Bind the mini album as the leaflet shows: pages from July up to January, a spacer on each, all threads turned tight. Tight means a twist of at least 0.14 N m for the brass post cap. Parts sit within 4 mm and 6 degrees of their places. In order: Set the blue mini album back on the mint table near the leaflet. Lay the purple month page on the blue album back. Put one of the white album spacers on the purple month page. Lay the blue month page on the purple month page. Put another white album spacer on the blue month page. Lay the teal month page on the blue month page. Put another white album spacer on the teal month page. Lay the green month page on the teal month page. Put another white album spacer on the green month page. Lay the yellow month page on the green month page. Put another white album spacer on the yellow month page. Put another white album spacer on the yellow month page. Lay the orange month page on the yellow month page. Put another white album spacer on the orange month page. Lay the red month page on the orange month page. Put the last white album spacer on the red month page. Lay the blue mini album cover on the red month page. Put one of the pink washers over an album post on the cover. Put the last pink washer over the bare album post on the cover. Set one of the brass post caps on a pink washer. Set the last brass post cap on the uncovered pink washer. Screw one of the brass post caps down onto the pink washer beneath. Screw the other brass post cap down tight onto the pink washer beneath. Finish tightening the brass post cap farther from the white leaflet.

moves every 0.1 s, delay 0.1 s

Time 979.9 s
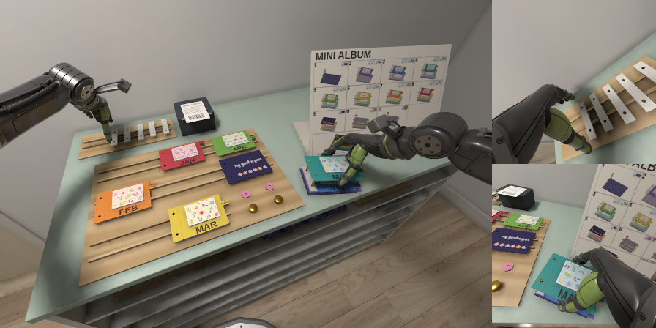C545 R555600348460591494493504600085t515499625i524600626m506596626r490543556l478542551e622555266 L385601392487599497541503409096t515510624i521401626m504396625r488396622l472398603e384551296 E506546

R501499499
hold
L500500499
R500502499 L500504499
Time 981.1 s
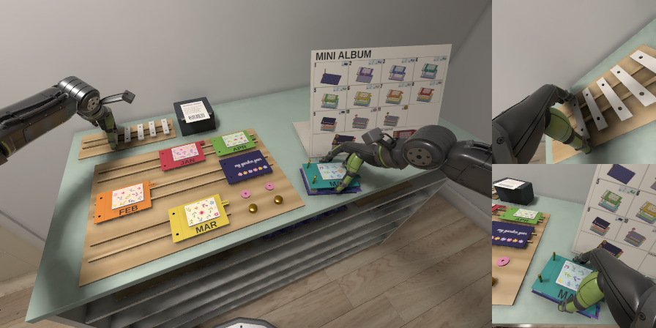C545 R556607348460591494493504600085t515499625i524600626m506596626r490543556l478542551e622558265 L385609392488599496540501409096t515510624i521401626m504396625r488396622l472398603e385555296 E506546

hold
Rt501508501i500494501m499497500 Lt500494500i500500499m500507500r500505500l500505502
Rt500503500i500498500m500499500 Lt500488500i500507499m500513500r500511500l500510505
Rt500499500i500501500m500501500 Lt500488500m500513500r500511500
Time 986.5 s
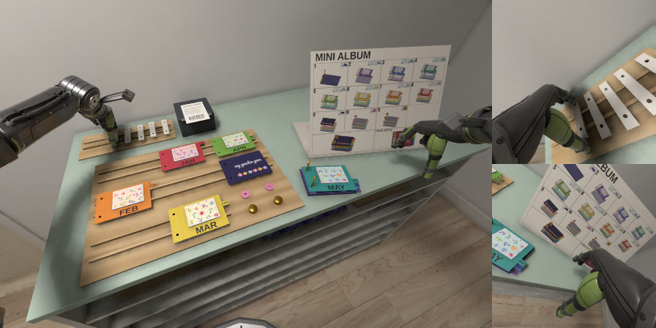C545 R600591347500600500493500600096t515490624i524602625m506603626r490540566l478539559e628551252 L384610395489599496540501409096t515510623i521401626m504396625r488396622l472398603e387556299 E506546

Lt500502500i500493498m500497500r500497500l500498499
L500499500
hold
hold
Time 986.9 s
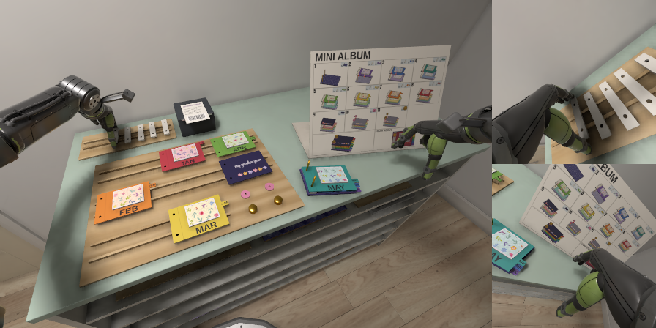C545 R600591347500600500493500600096t515490624i524602625m506603626r490540566l478539559e628551252 L384610395489599496540501409096t515512623i521396625m504394625r488394622l472396603e388556299 E506546

hold
hold
hold
L499499499
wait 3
L501499498t500485501i500511501m500512500r500512500l500509505
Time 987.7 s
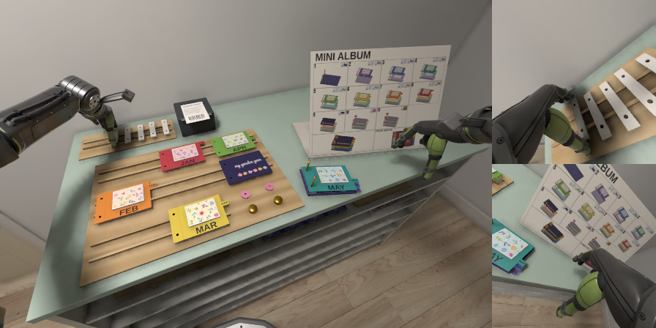C545 R600591347500600500493500600096t515490624i524602625m506603626r490540566l478539559e628551252 L384610396489599496540501409096t515512623i521394624m504394625r488393622l472396602e388556299 E506546

L502499496i500512501
Li500513501m500512500r500511500l500509504
Lt500499501i500501501m500498500r500503500l500503501
Lt500495502i500505502m500497500
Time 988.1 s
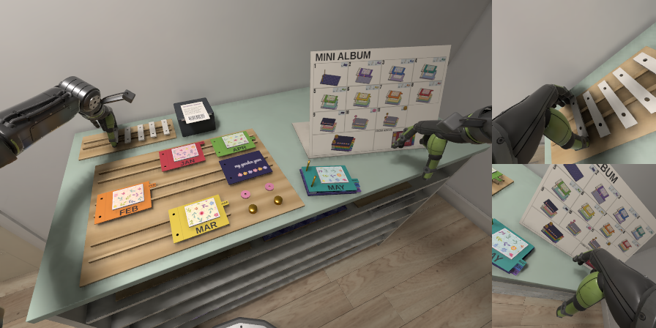C545 R600591347500600500493500600096t515490624i524602625m506603626r490540566l478539559e628551252 L384610395489599496540501409083t515501624i521401625m504406625r488405622l472406607e387556298 E506546

Lt501488502i500508502m500498500l500499500
Lt501485501m500502500
Li499509501
Li499511501m500502500r500501500
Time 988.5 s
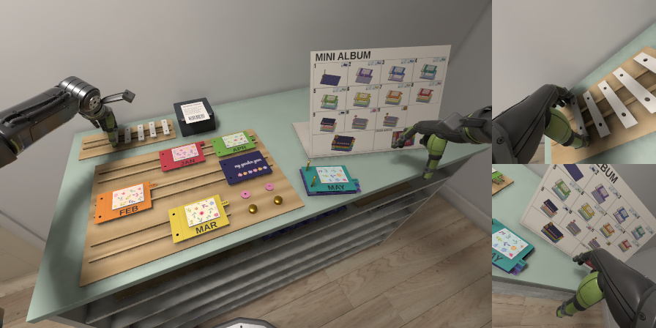C545 R600591347500600500493500600096t515490624i524602625m506603626r490540566l478539559e628551252 L384610395489599496540501409083t515500625i521400625m504404625r488406622l472405607e387556298 E506546

L500497499i499514502m500502500r500502500l500502501
L500490499
L500482499
L502473500500501500500
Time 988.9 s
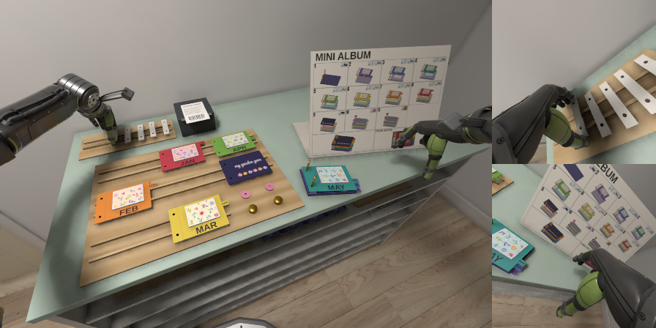C545 R600591347500600500493500600096t515490624i524602625m506603626r490540566l478539559e628551252 L384607395489599496541501409082t515500625i521401625m504406625r488407622l472407608e387555298 E506546

L506466500e501485502
L517462496500502500500e500482499
Re501498500 L529464490500503500500
L540475486500503500500
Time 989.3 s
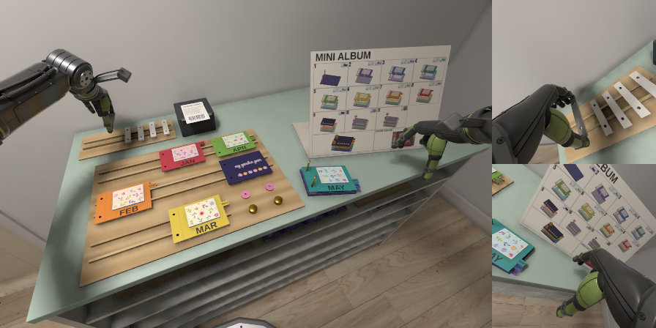C545 R600591347500600500493500600096t515490624i524602625m506603626r490540566l478539559e628551252 L389593394489599496538501408082t515500625i521401625m504406625r488407622l472407608e387549298 E506546

L548485485500503500500
L550496483499502500500
L551498483499502500500
L551499483500503500500
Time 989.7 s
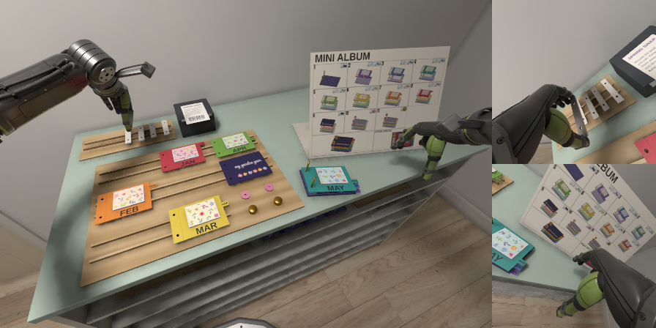C545 R600592347500600500493500600096t515490624i524602625m506603626r490540566l478539559e628551252 L410589387488599497535501406082t515500625i521401625m504406625r488407622l472407608e386547298 E506546

L551499483500503500500
L551499483499503500500
L550499484499503500500e518495514
Re499501500 L551499484
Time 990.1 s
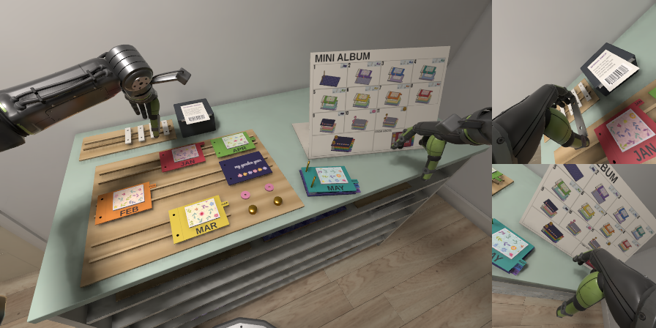C545 R600591347500600500493500600096t515490624i524602625m506603626r490540566l478539559e628551252 L433589380488599497531501405082t515500625i521401625m504406625r488407622l472407608e391547302 E506546

L550498483500502500500
L550498483500503500500
L550501483499503500500
L550499484499503499500
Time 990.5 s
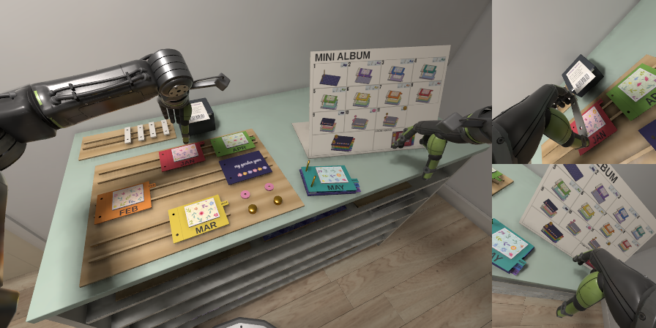C545 R600591347500600500493500600096t515490624i524602625m506603626r490540566l478539559e627551252 L455588373487599498527501404082t515500625i521401625m504406625r488407622l472407608e400544309 E506546

L551499483500503499500
L550499483500503500500
L550499483500503500500e537497513
L550499484500503499500e538497511
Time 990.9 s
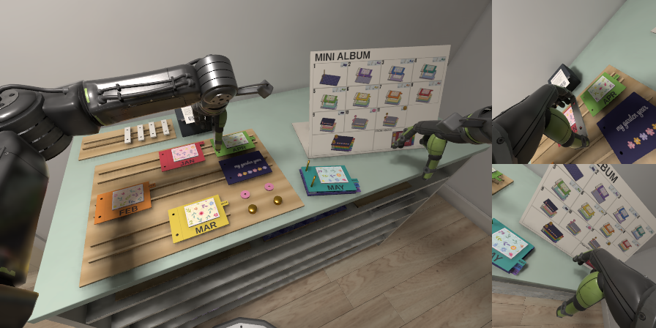C545 R600591347500600500493500600096t515490624i524602625m506603626r490540566l478539559e627551252 L478588366488599498523501403082t515500625i521401625m504406625r488407622l472407608e414545316 E506546

L549499484500503499500e540496509
L549499483499503500500
L549499483500503500500
L550499483500502500500t502487501
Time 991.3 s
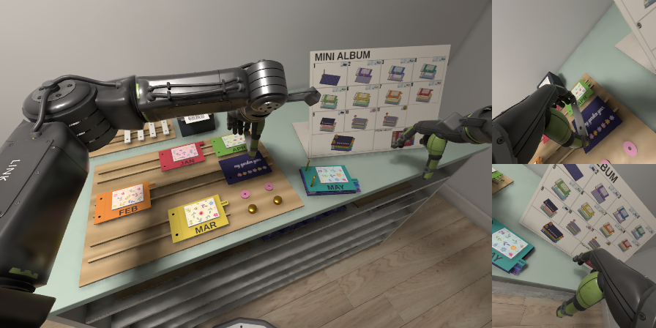C545 R600591347500600500493500600096t515490624i524602625m506603626r490540566l478539559e627551252 L500588360488599498519500402082t515500625i521401625m504406625r488407622l472407608e432543320 E506546

L549500484500502500500
L548502484500503499500
L546505484500503499500e544501494
L539508486
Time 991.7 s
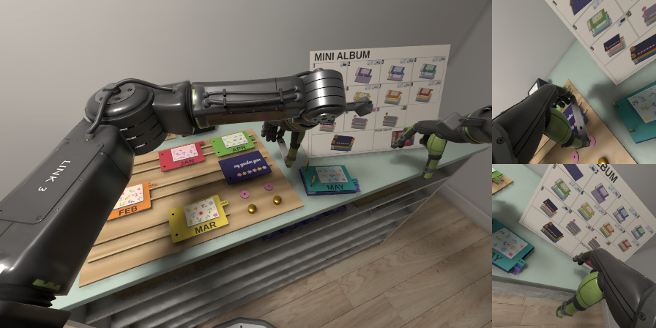C545 R600591347500600500493500600096t515490624i524602625m506603626r490540566l478539559e627551252 L522589353488599498515500401082t516500625i521401625m504406625r488407622l472407608e452544320 E506546

L531510489500502500500
L522511492
L514509495501501499500
L506505497
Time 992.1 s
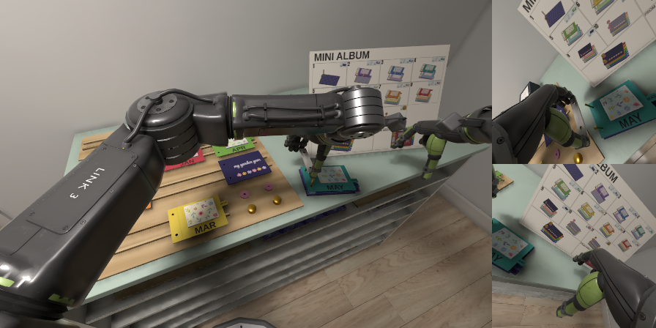C545 R599591347500600500493500600096t515490624i524602625m506603626r490540566l478539559e627551252 L535594349487599499513500401082t516501625i521401625m504406625r488407622l472407608e466546317 E506546

hold
hold
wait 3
L498498500
hold
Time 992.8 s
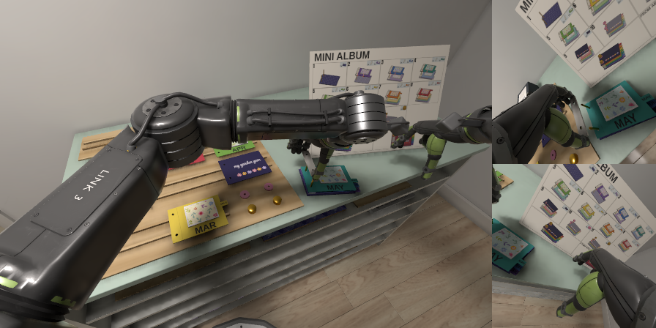C545 R599591347500600500493500600096t515490624i524602625m506603626r490540566l478539559e627551252 L536595348488599499512501401082t516501625i521401625m504406625r488407622l472407608e467547316 E506546

L498499499
hold
Lt500487501
L500499499
L503500498500501500500
L505502497
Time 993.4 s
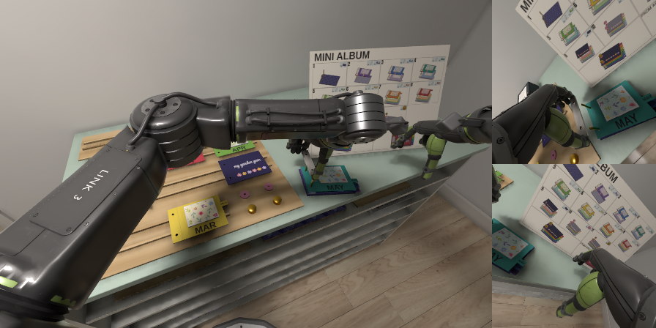C545 R600591347500600500493500600096t515490624i524602625m506603626r490540566l478539559e627551252 L536595348488599500512501401082t515500625i521401625m504406625r488407622l472407608e467547316 E506546

L505504497500501500500
L503505497
L501506498
L499506499
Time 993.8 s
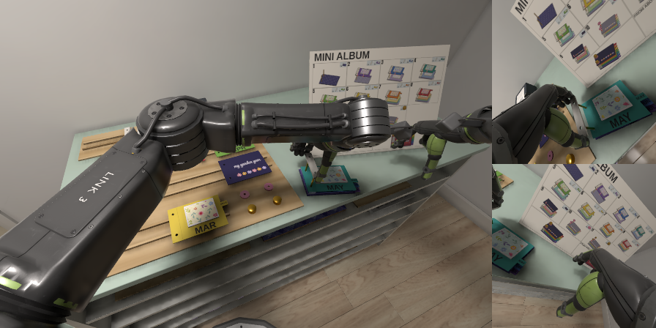C545 R600591347500600500493500600096t515490624i524602625m506603626r490540566l478539559e627551252 L538597348488599500511501401082t515500625i521401625m504406625r488407622l472407608e469548316 E506546

L499505499
L499504499
L499502499
hold
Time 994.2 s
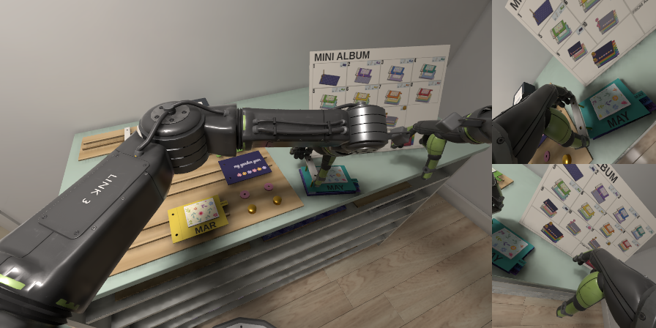C545 R600591347500600500493500600096t515490624i524602625m506603626r490540566l478539559e627551252 L538600348488599500511501401082t515500625i521401625m504406625r488407622l472407608e469550316 E506546

hold
Rt500497500i500503499m500503500 L499504499
L499508499
L499511499
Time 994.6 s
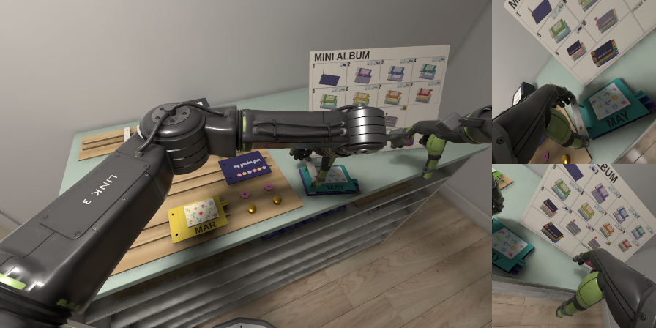C545 R600591347500600500493500600096t515490623i524603625m506604626r490540566l478539559e627551252 L538601348488599500511501401082t515500625i521401625m504406625r488407622l472407608e469550316 E506546

L498515499
L499512499
L499507499e502501499
L499503499
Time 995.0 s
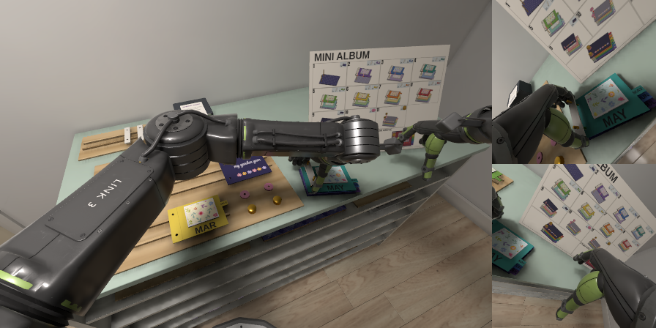C545 R600591347500600500493500600096t515488623i524605624m506606626r490540566l478539559e627551252 L538606348488599499511501401082t515500625i521401625m504406625r488407622l472407608e469553316 E506546

R499498499501500499500
hold
R499499499500500500500
Rt500502501i500498500m500498499 Lt502491501i499510502
